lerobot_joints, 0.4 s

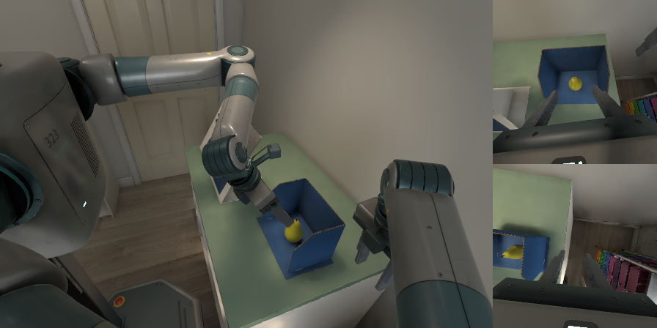R joints 76 44 -73 98 -106 93 51, 664 -268 964, 14 0 -99, 2 -100 0, 50. L joints 94 4 -105 119 -123 95 126, 540 -54 973, 57 8 -82, 13 -99 0, 86. Torso joints 737. Base. Camera 317 -427 1432, 26 76 -59, 95 -30 2
{"right_j1.pos": 75.6, "right_j2.pos": 43.6, "right_j3.pos": -72.8, "right_j4.pos": 98.3, "right_j5.pos": -105.8, "right_j6.pos": 93.3, "right_j7.pos": 50.6, "right_grip.pos": 39, "left_j1.pos": 94.2, "left_j2.pos": 3.6, "left_j3.pos": -104.9, "left_j4.pos": 119.4, "left_j5.pos": -122.6, "left_j6.pos": 95.5, "left_j7.pos": 125.9, "left_grip.pos": 68, "t1.pos": 736.5, "forward.pos": 0.0, "left.pos": 0.0, "turn_left.pos": 0.0}

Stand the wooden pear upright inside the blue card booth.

{"done": true}
